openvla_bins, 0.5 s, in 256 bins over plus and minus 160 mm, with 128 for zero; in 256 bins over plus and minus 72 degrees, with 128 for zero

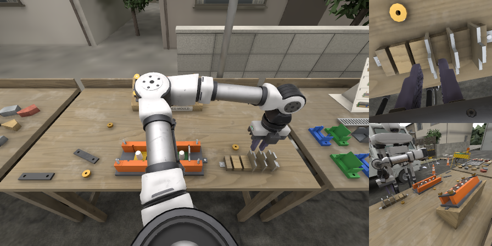R 280 92 554, -1 71 71, 100 0 0, 22. Base. Head 0 45. Camera 571, 0 -71 -71

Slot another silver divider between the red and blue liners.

128 155 144 128 129 127 52 128 128 128 128 128
